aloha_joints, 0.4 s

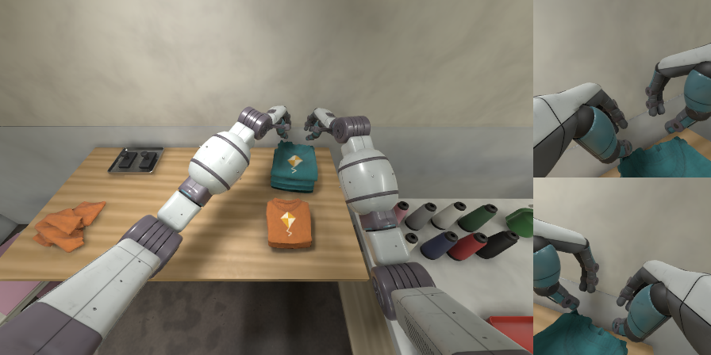R joints 52 14 -10 90 23 -55 15, 911 -178 155, 37 30 -88, 92 -4 38, 24, tips 22 36 153, 30 80 155, 6 80 154. L joints 65 11 -39 80 22 -48 33, 921 -81 156, 30 -37 -88, -91 16 -38, 24, tips 21 -36 154, 30 -80 154, 6 -80 154. Torso joints 489. Base. Head 0 48. Camera 189 0 673, 67 0 -74, 0 -100 0
[1.137, 0.196, -0.682, 1.396, 0.386, -0.831, 0.578, 0.20, 0.021, -0.036, 0.154, 0.030, -0.080, 0.154, 0.006, -0.080, 0.154, 0.902, 0.246, -0.169, 1.568, 0.399, -0.965, 0.265, 0.20, 0.022, 0.036, 0.153, 0.030, 0.080, 0.155, 0.006, 0.080, 0.154, 0.489, 0.000, 0.000, 0.000, 0.000, 0.837]

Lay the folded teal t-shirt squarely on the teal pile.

[1.163, 0.179, -0.693, 1.398, 0.353, -0.960, 0.608, 0.20, 0.022, -0.036, 0.154, 0.030, -0.080, 0.154, 0.006, -0.080, 0.154, 0.843, 0.315, -0.144, 1.691, 0.475, -0.976, 0.226, 0.21, 0.022, 0.036, 0.153, 0.030, 0.081, 0.155, 0.006, 0.081, 0.154, 0.489, 0.000, 0.000, 0.000, 0.000, 0.837]
